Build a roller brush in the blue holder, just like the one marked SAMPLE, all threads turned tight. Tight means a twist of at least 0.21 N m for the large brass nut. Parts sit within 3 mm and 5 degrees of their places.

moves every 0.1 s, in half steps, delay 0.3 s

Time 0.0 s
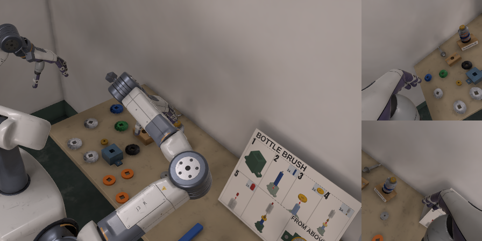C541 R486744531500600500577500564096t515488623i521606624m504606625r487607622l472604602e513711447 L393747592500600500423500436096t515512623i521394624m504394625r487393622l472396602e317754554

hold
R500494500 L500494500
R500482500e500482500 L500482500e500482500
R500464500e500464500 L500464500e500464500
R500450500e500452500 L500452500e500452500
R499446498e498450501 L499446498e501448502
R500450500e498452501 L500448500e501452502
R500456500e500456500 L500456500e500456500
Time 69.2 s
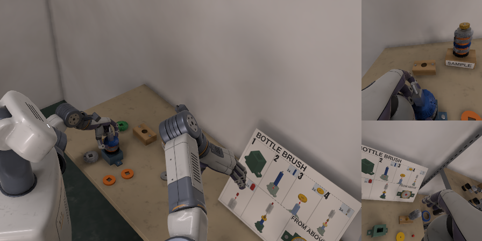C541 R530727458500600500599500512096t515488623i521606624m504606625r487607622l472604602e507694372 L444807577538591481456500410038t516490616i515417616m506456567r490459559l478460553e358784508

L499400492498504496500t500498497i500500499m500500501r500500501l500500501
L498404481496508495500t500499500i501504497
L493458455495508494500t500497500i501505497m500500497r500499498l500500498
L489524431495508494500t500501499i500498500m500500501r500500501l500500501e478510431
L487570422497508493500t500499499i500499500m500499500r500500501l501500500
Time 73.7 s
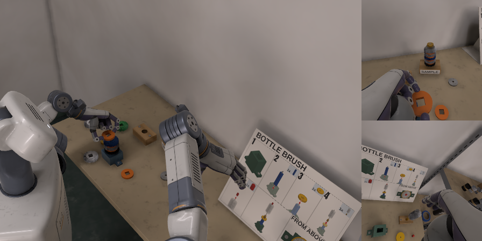C541 R530727458500600500599500512096t515488623i521606624m504606625r487607622l472604602e507694372 L445789569538584461429500430026t516482607i517425607m506455563r490458556l478459551e354775518

hold
hold
L498514501500496500500
L498528501500494500500
L497534499
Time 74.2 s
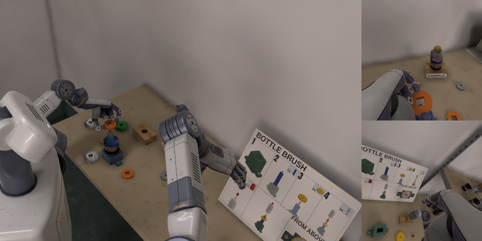C541 R530727458500600500599500512096t515488623i521606624m504606625r487607622l472604602e507694372 L445789577537584460427500432026t517481606i517425607m506455563r490457556l478459551e356774522

L500534500
L500530500
L500528500
L500530500
L500536500
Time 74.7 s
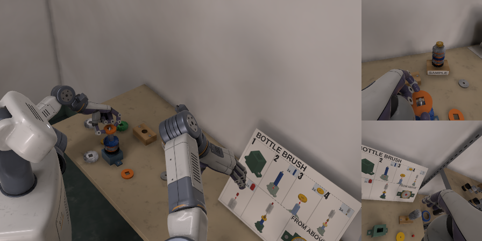C541 R530727458500600500599500512096t515488623i521606624m504606625r487607622l472604602e507694372 L445795577538584461429500430026t517481606i517425607m506455563r490457556l478459551e356776520

L500534500
L500528500
L500518500
L500512500t500496499i500505499
L500504500t500499500i500502500
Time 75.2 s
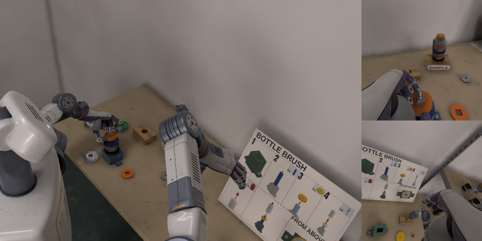C541 R530727458500600500599500512096t515488623i521606624m504606625r487607622l472604602e507694372 L445804577538584461429500430026t517481606i517425607m506455563r490457556l478459551e358780517

Lt499501500i500499500
Lt499503501i500497500
Lt500503502i500497501
hold
Lm500501502r500501502l500501501
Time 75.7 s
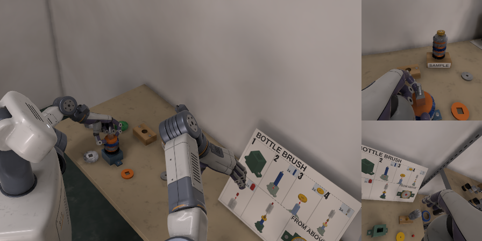C541 R530727458500600500599500512096t515488623i521606624m504606625r487607622l472604602e507694372 L445806577538584461429500430027t517482607i516424608m506455563r490457556l478459551e358780516

L500498500t500501500m500501503r500502502
L497484503t499501500r500501502l500500501
L489470505m500500503r500500502l501500502
L464478507503498501500m500500505r500502503
L437498506504494505500t499504504i499496505m500500506r500503504l501501505
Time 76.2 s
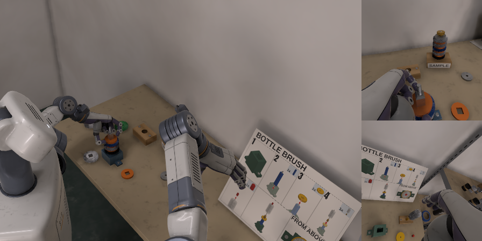C541 R530727458500600500599500512096t515488623i521606624m504606625r487607622l472604602e507694372 L444805577538584461429500430032t516485608i516421609m506456565r490458558l478459552e358780517

L417526506505488506500m500500506r500502504l500501503
L413548506509484509500r500500502
L425568503509482511500t500501502r500500502l500500502
L445574500509482511500m500500501r500500502
L469568499506486508500
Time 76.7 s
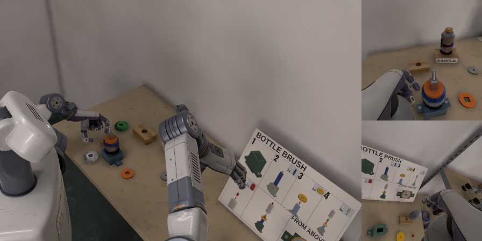C541 R530727458500600500599500512096t515488623i521606624m504606625r487607622l472604602e507694372 L430806579537586466433500425037t515489612i515417613m506456572r490461562l478460556e353778511

L488554497504492505500r500500502l500500502
L497530497r500499501
Lr500499501
Lr500499501
Ll501501500
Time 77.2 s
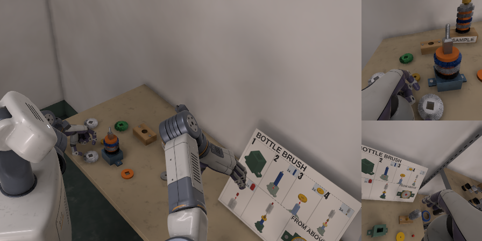C541 R530727458500600500599500512096t515488623i521606624m504606625r487607622l472604602e507694372 L420823579535590476443500418038t515489614i515417614m506456574r490461565l478460559e352781498

L503502501
L509510496
L516520491
L516526491
L512528492
L506522495
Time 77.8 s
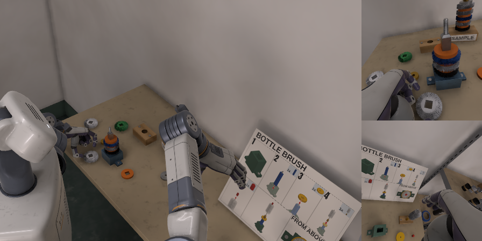C541 R530727458500600500599500512096t515488623i521606624m504606625r487607622l472604602e507694372 L421824579535591476443500418038t515489613i515417614m506456574r490460566l479461559e353782498

L503516497t501496495i501506494
L500510500t502488493i502512494
Li501512495
Lt499500501i499500501
L500500500t498499503i500503501m500500498r500500498l500499499
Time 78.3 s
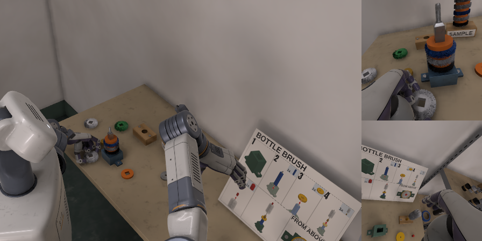C541 R530727458500600500599500512096t515488623i521606624m504606625r487607622l472604602e507694372 L423830577535591476443500418034t516487611i516420611m506456574r490460566l479461559e355784497

Lt498496502i501507500m500500497r500500497l500500497
Lt500493500m500500497l501500497
L500500500t500493499i501507498m500500497r500500497l501500497
L500490500i501506498m500500497r500500497l501499497
L500474500m500500497
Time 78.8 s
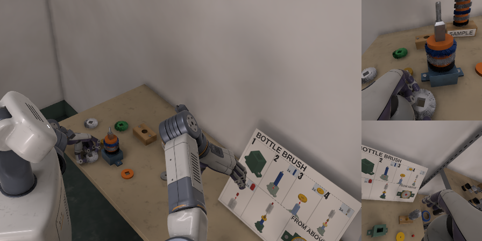C541 R530727458500600500599500512096t515488623i521606624m504606625r487607622l472604602e507694372 L423830577535591476443500418032t515486611i516421611m506456572r490460564l479461558e355784497

L502452499500496500500m500500497r500500497l500500498
L502432499500492500500m500500497l500500498
L504414500500488500500m500500497r500499497l500500498
L511402500500486500500
L518398501500486500500m500499497l500499499
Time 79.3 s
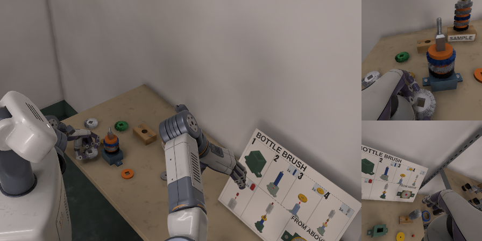C541 R530727458500600500599500512096t515488623i521606624m504606625r487607622l472604602e507694372 L423821577535591477445500417032t515486611i516422610m506456567r490460559l479460553e353782497

L526400499500486500500r499499498l500499499e504498529
L539404500500486500500e524514540
L553416500500486500500e526512554
L564438502500484500500r500498499l500499499
L569466502500486500500
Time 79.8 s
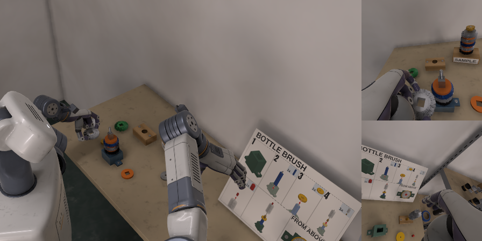C541 R530727458500600500599500512096t515488623i521606624m504606625r487607622l472604602e507694372 L429795577538591482456500410033t515486611i516422610m506455563r490459557l479459551e352780503

L557494501499490498500
L539512500
L519512498
L506506499
hold
